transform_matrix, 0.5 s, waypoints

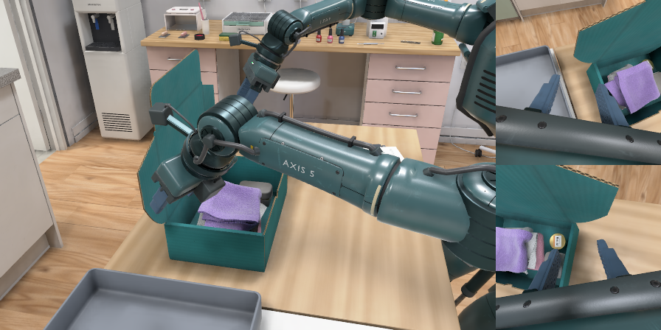R 622 -78 1004, 48 20 -85, 38 -92 0, 55. L 626 335 1021, 56 -31 -77, -49 -87 -1, 54. Base. Camera 368 877 1411, 21 -84 -50, -97 -22 -3
right matrix: 0.788 0.380 0.484 0.622 0.324 -0.925 0.200 -0.078 0.523 -0.001 -0.852 1.004; gripper: 0.055
left matrix: 0.668 -0.493 0.558 0.626 -0.382 -0.870 -0.311 0.335 0.639 -0.006 -0.769 1.021; gripper: 0.054
base: 0.000 0.000 0.000

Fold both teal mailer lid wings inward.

right matrix: 0.659 0.499 0.562 0.627 0.382 -0.867 0.321 -0.128 0.648 0.003 -0.762 1.025
left matrix: 0.668 -0.492 0.558 0.626 -0.382 -0.870 -0.310 0.335 0.639 -0.006 -0.770 1.021
